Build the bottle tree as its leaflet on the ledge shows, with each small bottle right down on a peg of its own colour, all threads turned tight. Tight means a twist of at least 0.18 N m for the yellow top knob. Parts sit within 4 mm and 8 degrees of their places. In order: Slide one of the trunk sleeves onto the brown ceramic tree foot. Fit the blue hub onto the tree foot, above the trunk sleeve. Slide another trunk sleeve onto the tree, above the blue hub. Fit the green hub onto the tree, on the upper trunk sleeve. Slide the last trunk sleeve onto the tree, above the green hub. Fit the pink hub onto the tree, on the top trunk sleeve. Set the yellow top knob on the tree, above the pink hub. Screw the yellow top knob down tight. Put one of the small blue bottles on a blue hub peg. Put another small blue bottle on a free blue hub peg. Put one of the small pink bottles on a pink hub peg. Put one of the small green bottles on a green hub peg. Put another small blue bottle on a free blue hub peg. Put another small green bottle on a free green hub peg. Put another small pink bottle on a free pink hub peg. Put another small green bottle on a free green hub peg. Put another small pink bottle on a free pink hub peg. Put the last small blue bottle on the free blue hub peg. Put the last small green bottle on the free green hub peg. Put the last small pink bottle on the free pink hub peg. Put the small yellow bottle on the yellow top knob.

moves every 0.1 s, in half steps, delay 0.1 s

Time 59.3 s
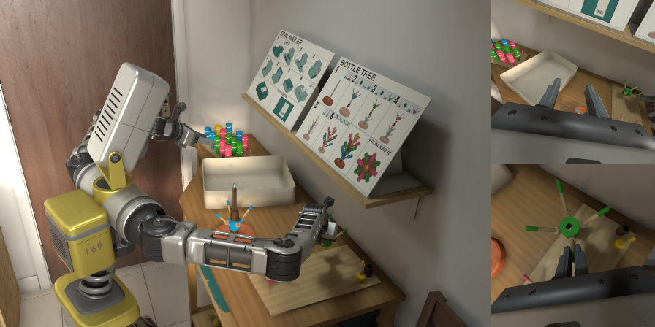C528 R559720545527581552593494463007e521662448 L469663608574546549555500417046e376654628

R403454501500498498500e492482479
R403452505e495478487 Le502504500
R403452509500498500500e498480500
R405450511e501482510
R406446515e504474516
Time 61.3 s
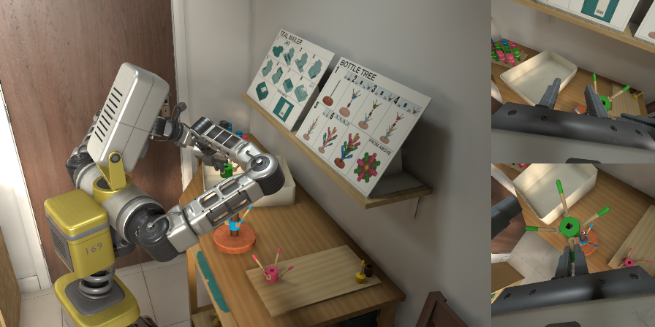C528 R480675579519586548593500464007e513632495 L469663608574546549555500417046e376654628

hold
R500500500
hold
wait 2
R511500493
R521504488
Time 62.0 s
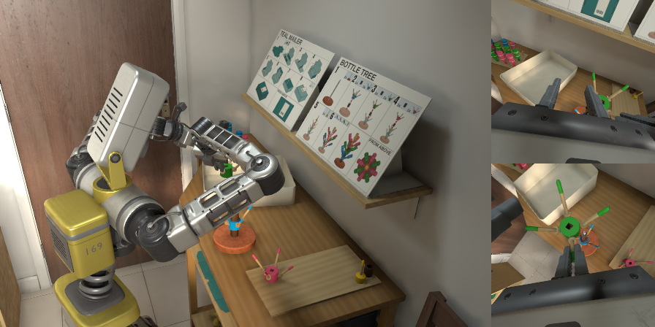C528 R480675579519585549593500464007e513632494 L469663608574546549555500417046e376654628

R532512481
R534518479500498500500
R523526486
R509532495
R502534500e502506500
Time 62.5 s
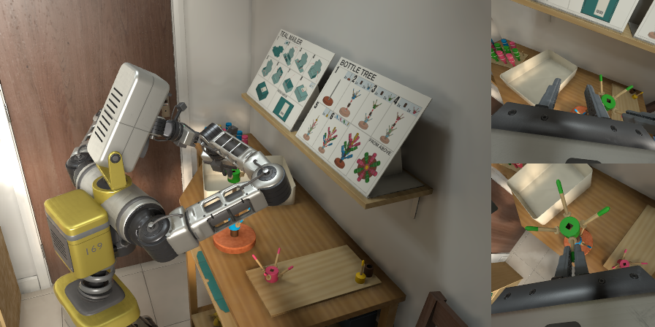C528 R487679575518585549594500465007e517636488 L469663608574546549555500417046e376654628

R500532500
R500528500
R498524500
R500512500
hold
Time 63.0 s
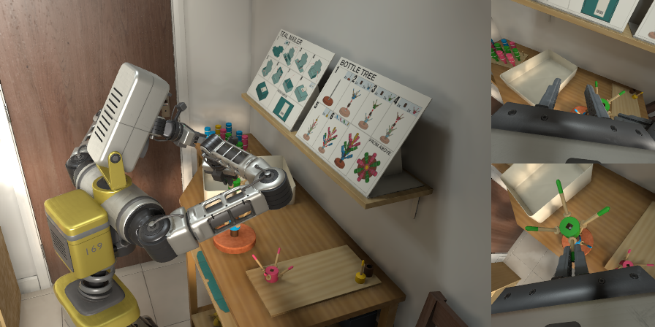C528 R487687575518585549594500465007e518639488 L469663608574546549555500417046e376654628

hold
R500512500
R500526500
R500548500
R500566500
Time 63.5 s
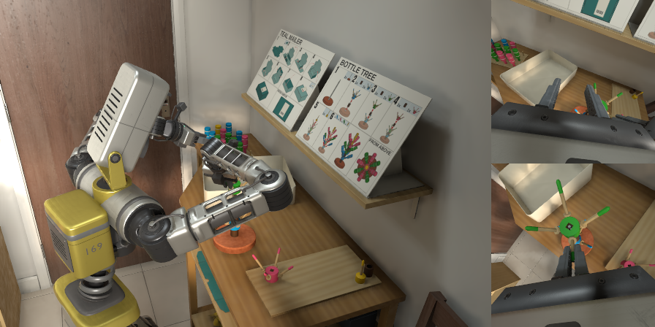C528 R487691575518585549594500465007e518642489 L469663608574546549555500417046e376654628

R500578498
R500574498
R500556500
R500534500498500500515
R500516500e500500504
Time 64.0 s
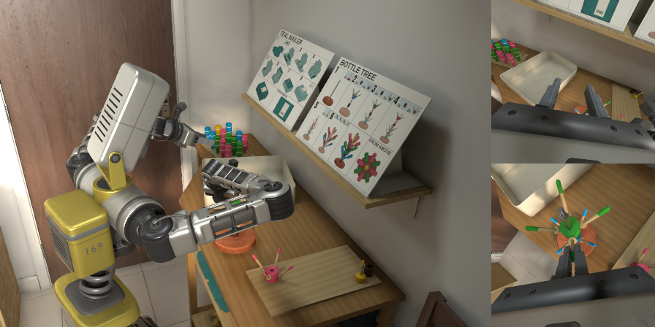C528 R487708575518585549594500465007e520650491 L469663608574546549555500417046e376654628

hold
hold
R500498498
R499490494
R495478487
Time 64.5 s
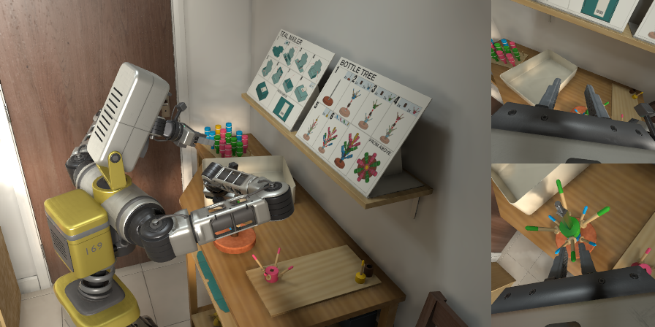C528 R487710575518586548594500465022e520650492 L469663608574546549555500417046e376654628

R490458477
R487442465500502500500
R491440451494506503500
R496446437485510507500
R501456420481512508500
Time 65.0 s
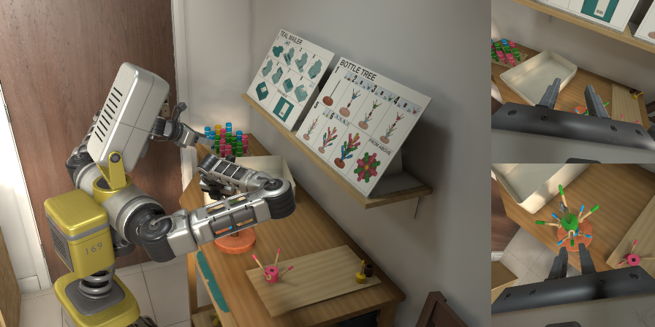C528 R485697565518587545593500462022e520642483 L469663608574546549555500417046e376654628

R507464404481512510500e501478428
R511468399481512510500e500482418
R511470399483512508500
R509470406483512506500
R508474418485510507500
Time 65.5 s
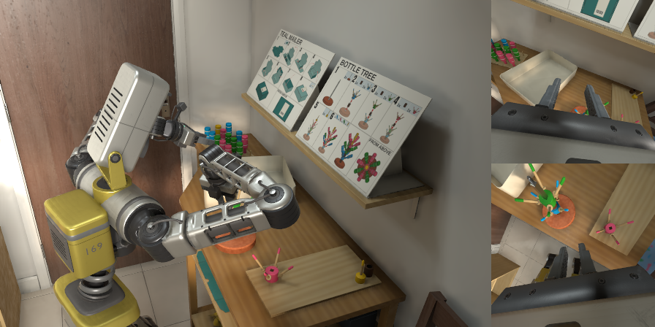C528 R487688539515594529588501452022e519638463 L469663608574546549555500417046e376654628

R505480442487508507500
R503488466
R501494486496502502500
hold
hold
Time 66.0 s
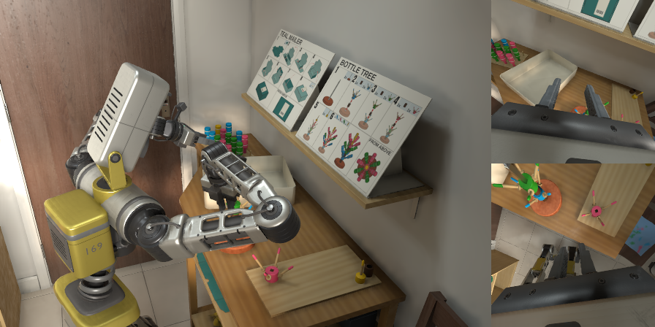C528 R488684528513597521585500448022e518639456 L469663608574546549555500417046e376654628

R500500500 B500500501
B500500507
B500500519
B500500533
L498500502 B500500545
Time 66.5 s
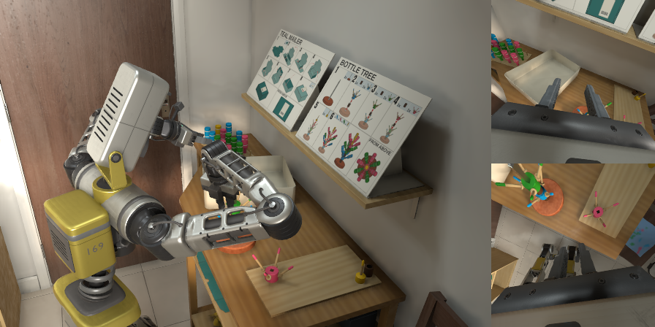C528 R487684531512597522587500451022e520639459 L465663610572546552558500419046e373654627

R500500502 B500500555
L498500502 B500500564
B500500571
B500500574
B500500575
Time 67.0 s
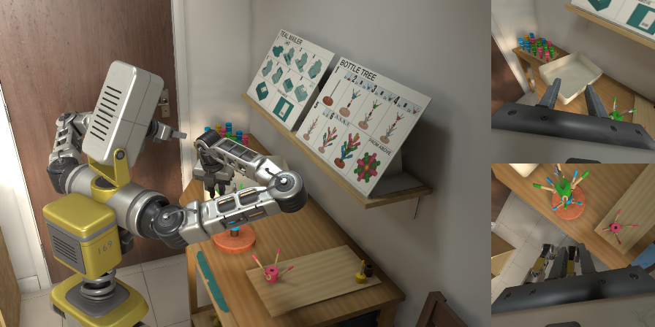C528 R478684550507597524596500472022e527639485 L439663622558546567575500434046e347654617

L500500498500498500500 B500500573
B500500570
L500500500 B500500563
B500500554
B500500543
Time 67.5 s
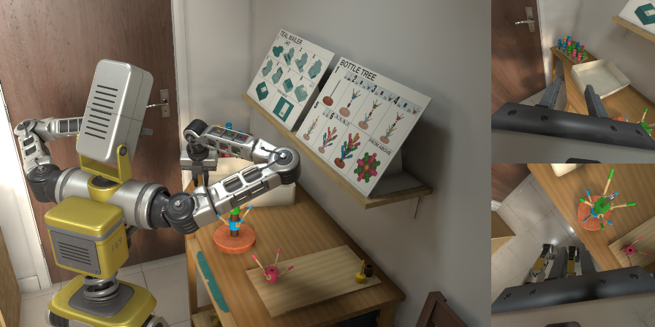C528 R462684569500597525600500500022e526639523 L405663627537546581591500458046e315654595

L502500500 B500500531
B500500518
L502500500
R502500498 L504500500500502500500
hold
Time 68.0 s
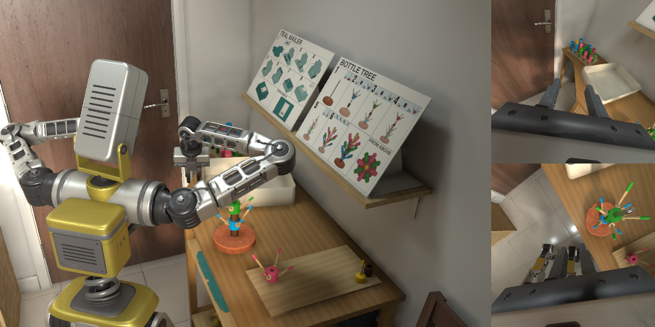C528 R458684572499597525600500506022e525639531 L398663627532546583593500464046e310654589

L500500500
hold
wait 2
R508502499500504500524
R521506494498510502500
R545514488498518502500
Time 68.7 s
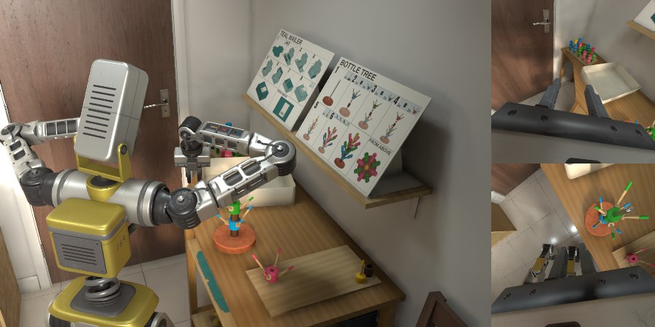C528 R459684572499597525600500505023e526639530 L398663627533546583593500463046e310654589

R570522482496524502500
R588526478496526502500
R597528475498524502500
R599528471498522502500
R599530469498522502500
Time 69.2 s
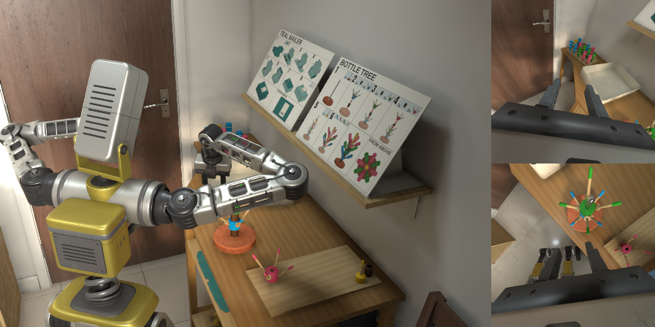C528 R478689567501598522599502485046e533650512 L398663627533546583593500463046e310654589

R599532467498520500500
R598532465498520498500
R596532465498518498500
R594534463498518500500
R594536461498518500500e475540427
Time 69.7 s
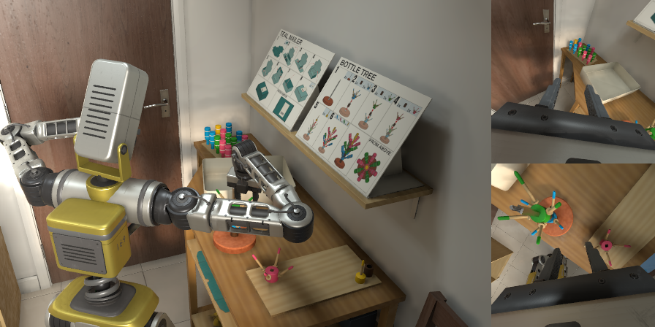C528 R507699557505598520594502465046e532666480 L398663627533546583593500463046e310654589

R594536459498516498500e474538437
R592536458500516498500e471530443
R590538456500518498500e471518449
R588540456500518496500e472514455
R588542456498516496500e475514462
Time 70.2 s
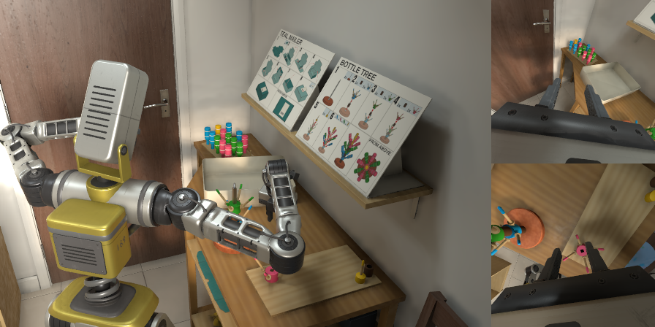C528 R533709546508598518587502450046e524673465 L398662627533545583593500463046e310654589

R588542456500516498500e479510470
R588542456500518498500e482512476
R588544456500518496500
R588544460500518496500
R590546462500518496500
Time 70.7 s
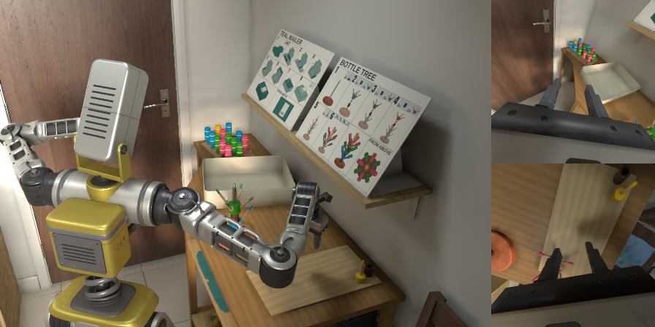C528 R557721534513598516578500437046e520675459 L398663627533546583593500463046e310654589

R592546464502520496500e503506506
R595544473502522496500e512506519
R596542487505522494500e523494532
R598536507505522494500e532488549
R596528525505522494500
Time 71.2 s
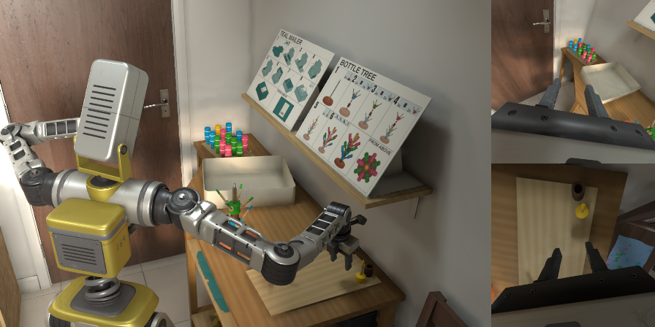C528 R582734526519597515564500423046e525675466 L398663627533546583593500463046e310654589

R586516544505520494500
R571506553505518494500
R550496547505512494500
R527496533502506496500
R510498517
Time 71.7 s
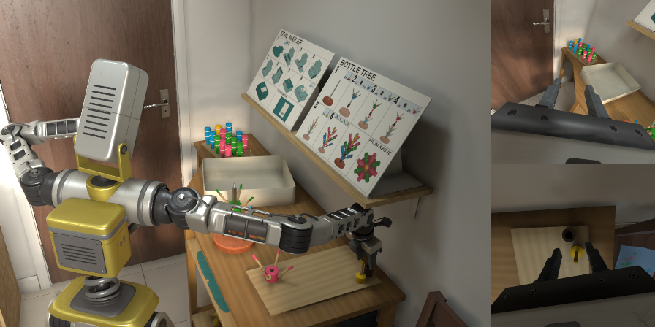C528 R601737536525596515552500415046e532668483 L398663627533546583593500463046e310654589

R503498508
hold
hold
hold
R502510504500502500500
R506524505
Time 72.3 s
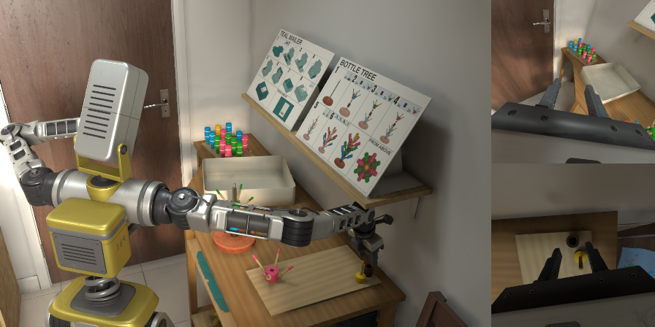C528 R602736538525596515551500414046e533667486 L398663627533546583593500463046e310654589

R511540507
R515550507
R511544507e504506539 Le500500502
R508530505
R504516500
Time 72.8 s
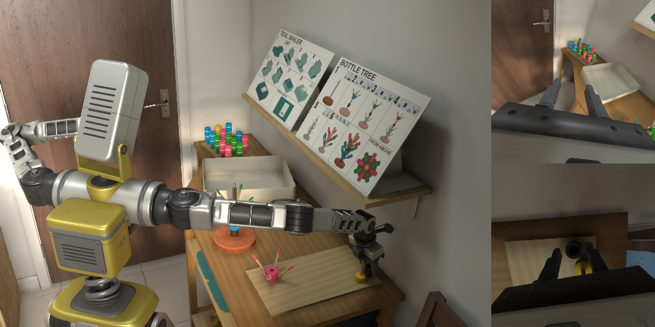C528 R605748540525596515550500414046e535667496 L398663627532546583593500463046e310654589

hold
hold
R500500500500500500475
hold
hold
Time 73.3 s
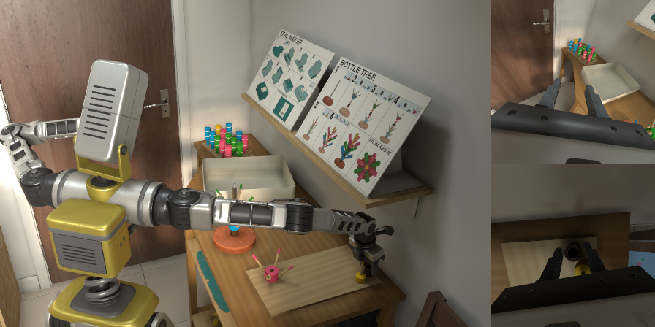C528 R605748540525596515550500414029e535667497 L398663627533546583593500463046e310654589

hold
R500498500
R500488500
R500476500500500500490
R500466500
R498462500500496498500
